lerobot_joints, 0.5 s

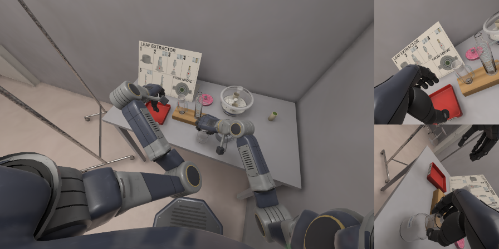R joints 27 15 -46 94 40 -63 -57, 488 -20 98, 31 8 -95, 32 93 19, 30, tips 15 21 125, 21 66 126, 4 68 126, -12 68 122, -27 73 109. L joints -50 45 72 112 -15 -84 -41, 526 196 228, 18 -5 -98, -98 8 -19, 62, tips 15 -10 125, 21 -86 125, 4 -88 125, -12 -87 122, -27 -89 109. Torso joints 615. Base. Camera 104 10 705, 56 8 -83, 14 -99 0
{"right_j1.pos": 27.1, "right_j2.pos": 15.5, "right_j3.pos": -46.2, "right_j4.pos": 94.1, "right_j5.pos": 39.9, "right_j6.pos": -62.9, "right_j7.pos": -57.5, "right_grip.pos": 32, "right_thumb_x.pos": 14.7, "right_thumb_y.pos": 21.2, "right_thumb_z.pos": 124.6, "right_index_x.pos": 21.0, "right_index_y.pos": 65.7, "right_index_z.pos": 126.4, "right_middle_x.pos": 4.1, "right_middle_y.pos": 67.6, "right_middle_z.pos": 125.7, "right_ring_x.pos": -12.4, "right_ring_y.pos": 68.0, "right_ring_z.pos": 121.8, "right_little_x.pos": -27.4, "right_little_y.pos": 72.6, "right_little_z.pos": 109.4, "left_j1.pos": -50.1, "left_j2.pos": 45.3, "left_j3.pos": 72.3, "left_j4.pos": 111.8, "left_j5.pos": -14.5, "left_j6.pos": -83.8, "left_j7.pos": -41.2, "left_grip.pos": 65, "left_thumb_x.pos": 15.2, "left_thumb_y.pos": -9.7, "left_thumb_z.pos": 124.5, "left_index_x.pos": 20.9, "left_index_y.pos": -86.2, "left_index_z.pos": 125.4, "left_middle_x.pos": 4.1, "left_middle_y.pos": -88.0, "left_middle_z.pos": 125.4, "left_ring_x.pos": -12.4, "left_ring_y.pos": -86.9, "left_ring_z.pos": 121.6, "left_little_x.pos": -27.3, "left_little_y.pos": -88.9, "left_little_z.pos": 109.2, "t1.pos": 615.2, "forward.pos": 0.0, "left.pos": 0.0, "turn_left.pos": 0.0}

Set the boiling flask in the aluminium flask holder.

{"right_j1.pos": 27.1, "right_j2.pos": 15.5, "right_j3.pos": -46.2, "right_j4.pos": 94.2, "right_j5.pos": 39.9, "right_j6.pos": -63.1, "right_j7.pos": -57.4, "right_grip.pos": 14, "right_thumb_x.pos": 17.0, "right_thumb_y.pos": 43.5, "right_thumb_z.pos": 119.3, "right_index_x.pos": 20.3, "right_index_y.pos": 52.8, "right_index_z.pos": 122.1, "right_middle_x.pos": 4.1, "right_middle_y.pos": 61.4, "right_middle_z.pos": 123.8, "right_ring_x.pos": -12.4, "right_ring_y.pos": 59.5, "right_ring_z.pos": 121.8, "right_little_x.pos": -27.4, "right_little_y.pos": 62.0, "right_little_z.pos": 109.4, "left_j1.pos": -40.7, "left_j2.pos": 47.2, "left_j3.pos": 67.7, "left_j4.pos": 92.3, "left_j5.pos": 0.9, "left_j6.pos": -78.5, "left_j7.pos": -57.4, "left_grip.pos": 67, "left_thumb_x.pos": 15.2, "left_thumb_y.pos": -7.3, "left_thumb_z.pos": 124.5, "left_index_x.pos": 20.9, "left_index_y.pos": -86.7, "left_index_z.pos": 125.3, "left_middle_x.pos": 4.1, "left_middle_y.pos": -86.3, "left_middle_z.pos": 125.4, "left_ring_x.pos": -12.5, "left_ring_y.pos": -86.4, "left_ring_z.pos": 121.6, "left_little_x.pos": -27.0, "left_little_y.pos": -89.3, "left_little_z.pos": 108.9, "t1.pos": 615.4, "forward.pos": -0.1, "left.pos": 0.0, "turn_left.pos": 0.0}
